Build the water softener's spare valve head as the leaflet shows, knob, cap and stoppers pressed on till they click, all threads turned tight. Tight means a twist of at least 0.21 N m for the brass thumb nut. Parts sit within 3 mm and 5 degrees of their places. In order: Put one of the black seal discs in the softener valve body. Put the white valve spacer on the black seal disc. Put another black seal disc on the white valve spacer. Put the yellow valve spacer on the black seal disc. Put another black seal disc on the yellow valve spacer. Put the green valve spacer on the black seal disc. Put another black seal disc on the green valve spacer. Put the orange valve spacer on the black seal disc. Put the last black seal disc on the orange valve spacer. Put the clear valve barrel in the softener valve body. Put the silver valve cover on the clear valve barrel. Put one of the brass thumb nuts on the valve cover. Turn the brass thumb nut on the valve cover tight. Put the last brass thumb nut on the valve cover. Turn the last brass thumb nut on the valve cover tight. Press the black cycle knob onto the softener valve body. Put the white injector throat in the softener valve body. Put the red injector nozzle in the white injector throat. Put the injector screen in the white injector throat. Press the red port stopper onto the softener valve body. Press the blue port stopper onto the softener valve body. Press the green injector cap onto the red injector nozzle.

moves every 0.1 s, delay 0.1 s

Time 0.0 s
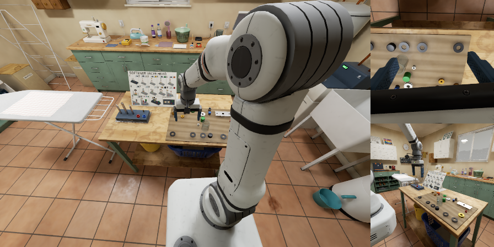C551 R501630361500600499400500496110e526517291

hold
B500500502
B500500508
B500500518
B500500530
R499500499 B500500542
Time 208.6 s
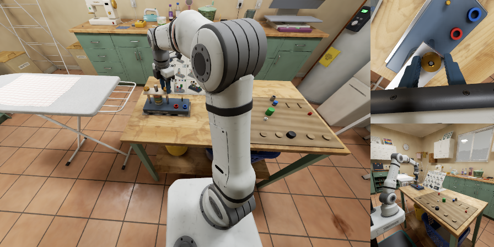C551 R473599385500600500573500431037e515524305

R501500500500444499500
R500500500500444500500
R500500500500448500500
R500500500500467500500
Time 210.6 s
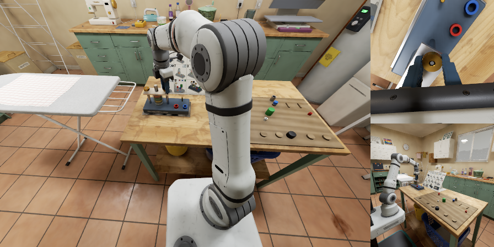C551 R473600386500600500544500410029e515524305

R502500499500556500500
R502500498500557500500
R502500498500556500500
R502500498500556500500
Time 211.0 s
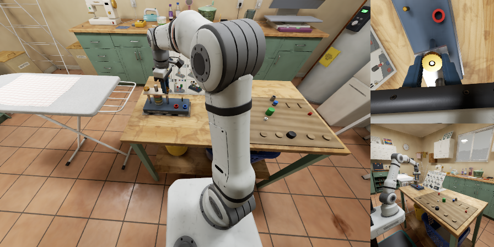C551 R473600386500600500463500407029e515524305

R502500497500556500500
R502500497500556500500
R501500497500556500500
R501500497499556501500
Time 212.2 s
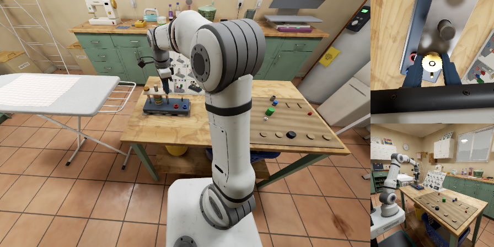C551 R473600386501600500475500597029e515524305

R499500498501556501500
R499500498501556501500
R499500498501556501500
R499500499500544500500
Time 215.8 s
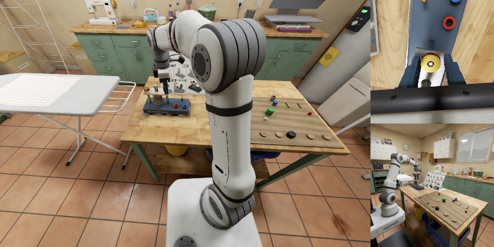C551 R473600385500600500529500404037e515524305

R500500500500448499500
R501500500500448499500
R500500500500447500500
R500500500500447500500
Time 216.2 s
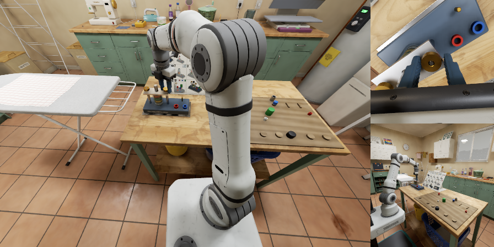C551 R473600385500600500588500453037e515524305

R500499500500448500500
R500500500500452500500
R500500500500470500500
R500500500500489500500
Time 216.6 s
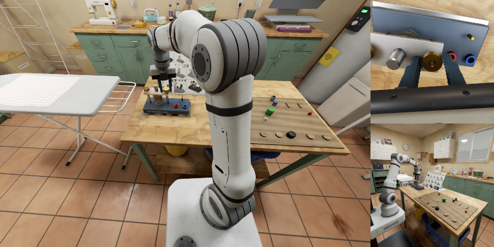C551 R473600385500600500597500523037e515524305

hold
hold
R500500500500500500463
hold
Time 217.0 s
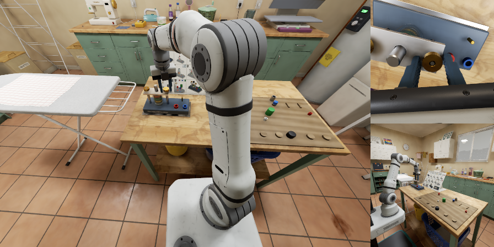C551 R473600386500600500596500527037e515524305

hold
hold
R500499499500504500500
R500499499500522500500
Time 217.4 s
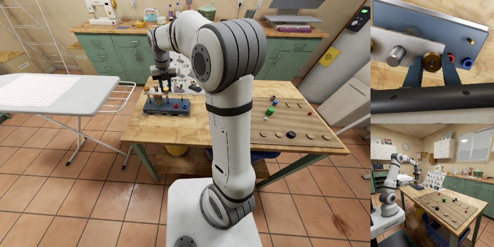C551 R473600386500600500597500526028e515524305

R500499499500541500500
R500499499500550500500
R500499499500552500500
R501499499500553501500
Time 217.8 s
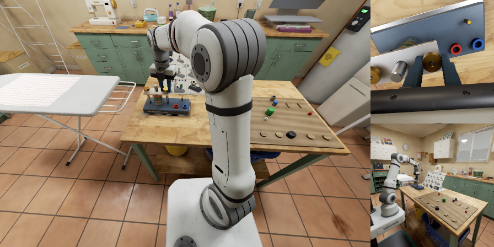C551 R473600385500600500595500468028e515524305

R501499499500553501500
R501499499500553500500
R501499499500552500500
R501499499501552500500
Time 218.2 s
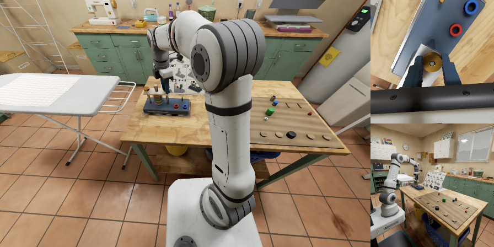C551 R473600386500600500552500415028e515524305

R502500499501553500500
R502500498501553501500
R502500498500553501500
R502500498500553500500
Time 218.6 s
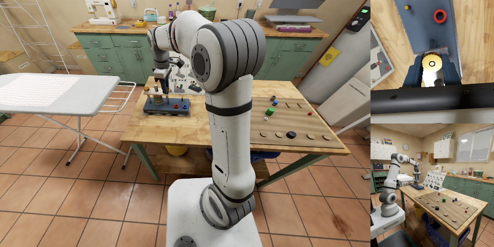C551 R473600386499600500468500405028e515524305

R502500497500552500500
R501500497500552500500
R501500497499553500500
R501500497499553500500
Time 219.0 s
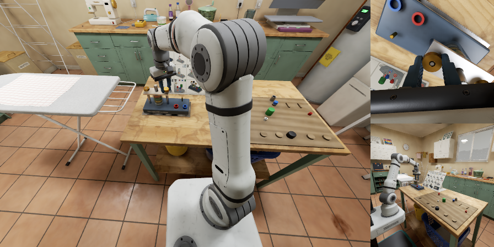C551 R473600386500600501411500455028e515524305

R501500497499552501500
R500500497500552501500
R500500497500553501500
R500500497500553501500
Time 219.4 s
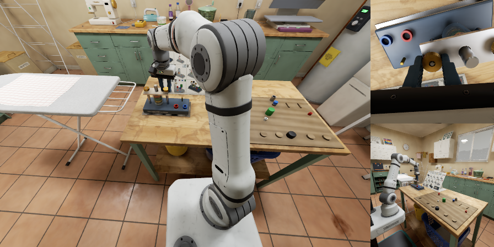C551 R473600386500600501405500531028e515524305

R500500497500552501500
R499500497500552501500
R499500497500553501500
R499500497500553501500
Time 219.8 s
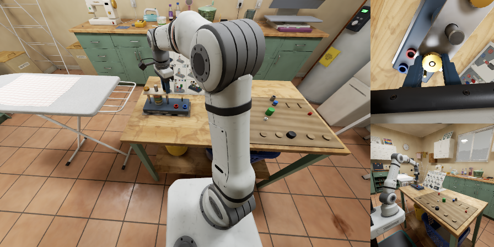C551 R473600386501600500455500589028e515524305

R499500498500552502500
R499500498501552501500
R499500498501553501500
R499500498501553501500
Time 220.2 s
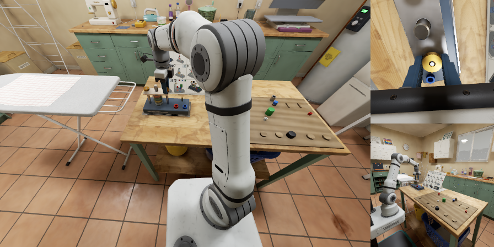C551 R473600386500600500521500598028e515524305

R499500499500549500500
R499500499500530500500
R499500499500511500500
hold
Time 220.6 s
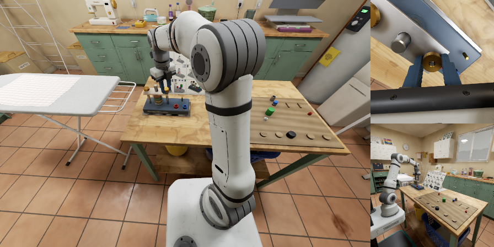C551 R473600386500600500576500565028e515524305

hold
R499499499500500500510
R499499499500500500509
hold
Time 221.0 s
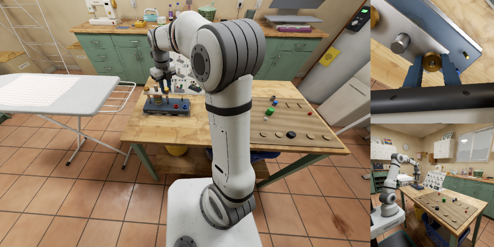C551 R473600386500600500577500563028e515524305

hold
R501500500500496500500
R501500500500476500500
R500500500500456500500
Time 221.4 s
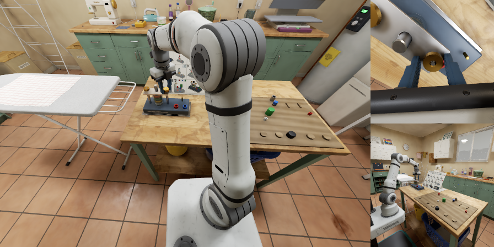C551 R473600385500600500573500568037e515524305

R500500500500446500500
R500500500500444500500
R500500500500444500500
R500500500500444499500
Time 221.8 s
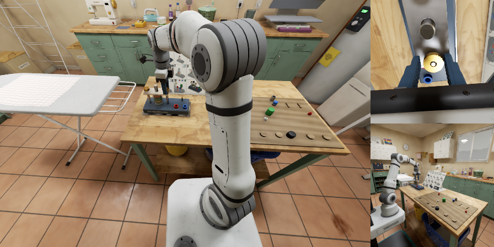C551 R473600385500600500502500600037e515524305

R500500500500444499500
R500500500500444500500
R500500500499444500500
R500499500500444499500
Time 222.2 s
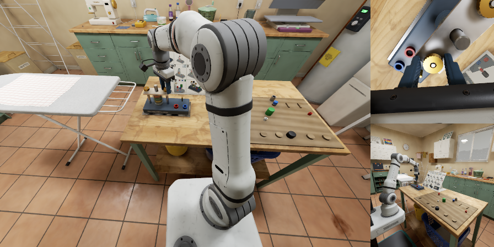C551 R473600385500600500427500569037e515524305

R500500500500444499500
R500500499500444500500
R500500500499444500500
R500499500500445499500
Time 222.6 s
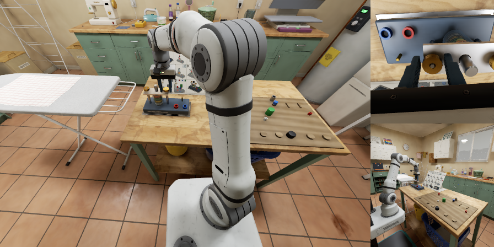C551 R473600385500600500400500492037e515524305

R500499500500445499500
R500500499500444500500
R500500500500444500500
R500500500500444499500
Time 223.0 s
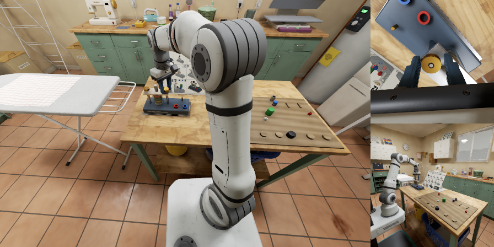C551 R473600385500600500439500421037e515524305

R500499500500444499500
R500500500500444499500
R501500500500444500500
R500500500499444500500
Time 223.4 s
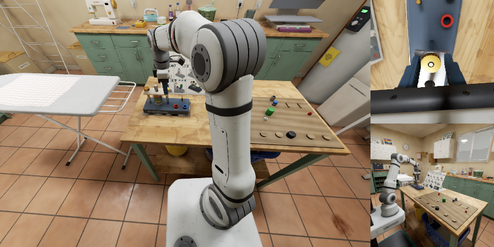C551 R473600385500600500518500402037e515524305

R500500500500444499500
R500500500500444499500
R500499499500444500500
R500500500500444500500
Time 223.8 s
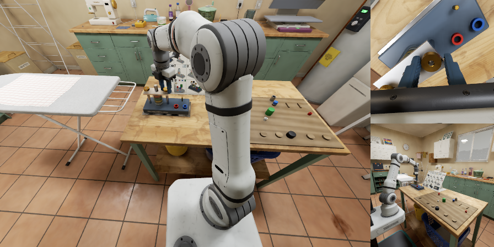C551 R473600385500600500585500448037e515524305

R500500500500444500500
R500500500500448500500
R500500500500468500500
R500499500500488500500
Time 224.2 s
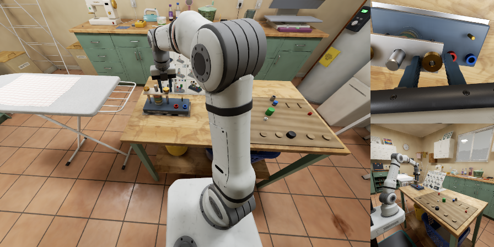C551 R473600385500600500598500522037e515524305

hold
hold
R500500500500501500463
hold
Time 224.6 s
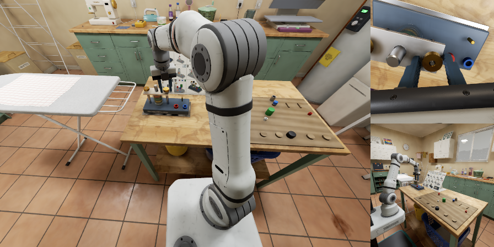C551 R473600385500600500596500526037e515524305

hold
hold
R500500499500503500500
R500500499500521500500
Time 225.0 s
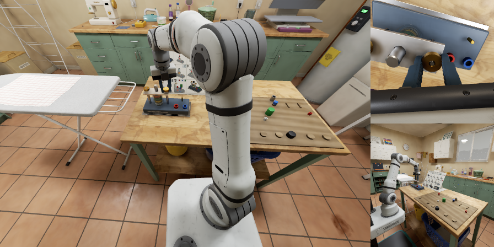C551 R473600386500600500597500525028e515524305

R500500499500540500500
R500500500500548500500
R500500500500550500500
R501500500500551501500
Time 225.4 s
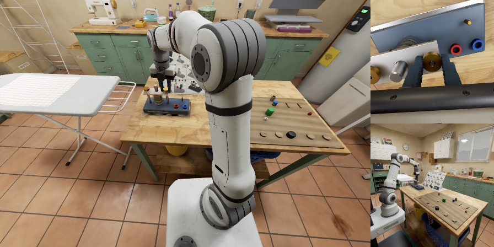C551 R473600386500600500595500469028e515524305

R501500499500551501500
R501500499500550500500
R501500499500550500500
R502500499500550500500
